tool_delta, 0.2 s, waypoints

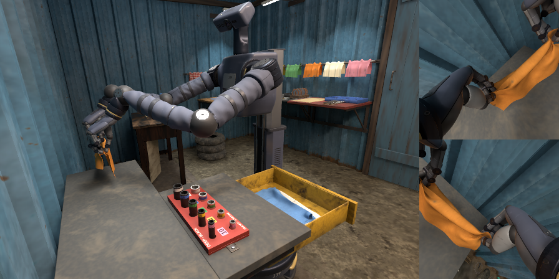R -517 261 942, -2 100 -1, -76 -2 -65, 0, tips 16 29 123, 24 44 123, 5 42 123, -10 42 56, -22 41 51. L -413 261 785, -1 100 0, 94 1 33, 0, tips 17 -40 123, 25 -53 125, 6 -54 124, -10 -43 56, -22 -42 51. Base. Camera 1207, -2 29 96, 100 5 0

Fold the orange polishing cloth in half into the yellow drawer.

R500499483500500500500t500516495i496493497m500495497r501500500l500500500 L500501483500500500500t501482492i497511496m500507496r500500500l500500500 B500500500
